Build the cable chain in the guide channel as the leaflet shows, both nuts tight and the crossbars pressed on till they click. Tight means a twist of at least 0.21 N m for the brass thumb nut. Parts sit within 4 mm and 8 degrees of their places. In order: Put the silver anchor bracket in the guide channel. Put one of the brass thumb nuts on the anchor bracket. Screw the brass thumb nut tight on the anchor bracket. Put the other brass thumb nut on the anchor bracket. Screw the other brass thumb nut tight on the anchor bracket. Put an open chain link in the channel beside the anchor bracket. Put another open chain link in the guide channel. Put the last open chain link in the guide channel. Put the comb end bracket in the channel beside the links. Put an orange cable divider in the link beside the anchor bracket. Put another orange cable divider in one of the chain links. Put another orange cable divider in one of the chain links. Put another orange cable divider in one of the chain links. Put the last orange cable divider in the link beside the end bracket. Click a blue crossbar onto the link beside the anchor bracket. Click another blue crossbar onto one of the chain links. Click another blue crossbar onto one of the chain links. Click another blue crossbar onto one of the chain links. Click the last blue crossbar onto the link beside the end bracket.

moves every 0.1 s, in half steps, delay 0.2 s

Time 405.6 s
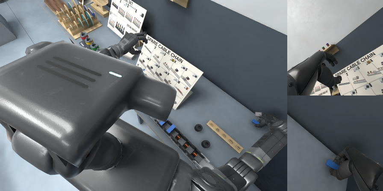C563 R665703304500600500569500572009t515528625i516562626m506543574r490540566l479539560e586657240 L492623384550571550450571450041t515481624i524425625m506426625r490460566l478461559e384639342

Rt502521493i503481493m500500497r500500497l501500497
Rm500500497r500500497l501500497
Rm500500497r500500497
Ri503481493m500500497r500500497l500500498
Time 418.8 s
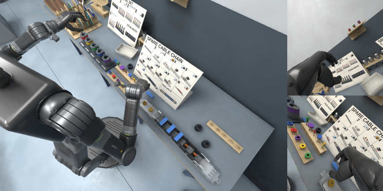C563 R487680351494600505538498592020t515522624i515571626m507544574r490541566l478539559e469675263 L404623432549571551451571449041t515481624i524425625m506426625r490460566l478461559e296639389

R560542523501540504500
R552542515501544504500
R538534510501542504500
R527524507501534502500
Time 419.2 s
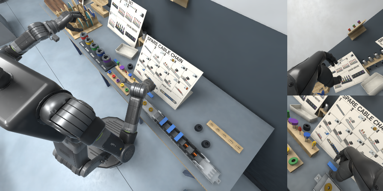C563 R498688355492599507558499581020t515522624i515571626m507544574r490541566l478539559e465678268 L404623432549571551451571449041t515481624i524425625m506426625r490460566l478461559e296639389

R516514504500522500500
R506508500500512500500
R502502499
R502500499500502500500
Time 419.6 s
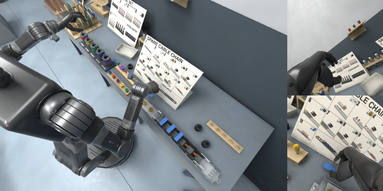C563 R503692357492599509574500567020t515522624i515571626m507544574r490541566l478539559e461679271 L404623432549571551451571449041t515481624i524425625m506426625r490460566l478461559e296639389

R502500499
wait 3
R499500498
hold
hold
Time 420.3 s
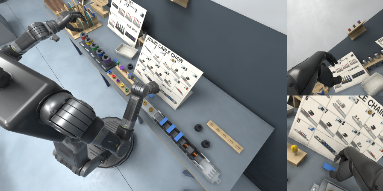C563 R503693357492599509575500566020t515522624i515571626m507544574r490541566l478539559e460679271 L404623432549571551451571449041t515481624i524425625m506426625r490460566l478461559e296639389

hold
R500510500
R499520498500502500500
R501530498
R502534499500502500500
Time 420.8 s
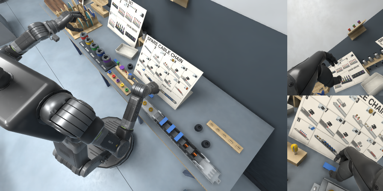C563 R503695356492599509575500566020t515522624i515571626m507544574r490541566l478539559e459679270 L404623432549571551451571449041t515481624i524425625m506426625r490460566l478461559e296639389

R502534499
R500528500
R500518500
R500510500
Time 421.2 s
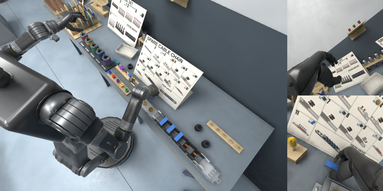C563 R503702356492599509576500565020t515522624i515571626m507544574r490541566l478539559e457680269 L404623432549571551451571449041t515481624i524425625m506426625r490460566l478461559e296639389

R502504499
hold
hold
hold
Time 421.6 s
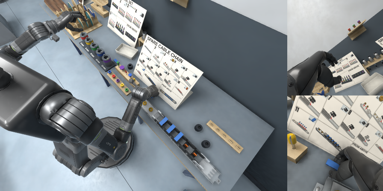C563 R503703356492599510576500565020t515522624i515571626m507544574r490541566l478539559e456680268 L404623432549571551451571449041t515481624i524425625m506426625r490460566l478461559e296639389

Rt500505500i500494500
hold
R500500500t499505500i500493500
Rt499504500i500493500
Rt500504500i501493500
Rt501500500i500497499
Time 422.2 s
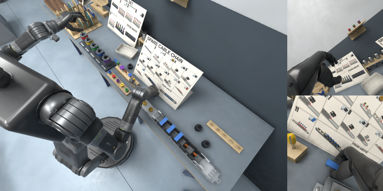C563 R503703356492599510576500565011t515528624i515564626m507544574r490541566l478539559e456680268 L404623432549571551451571449041t515481624i524425625m506426625r490460566l478461559e296639389

Rt501507498i501491497m500500499
Rt501516495i502485494m500500497r500500497l501500498
Rt502522493i504481493
Ri503481493m500500497r500500497l501500497
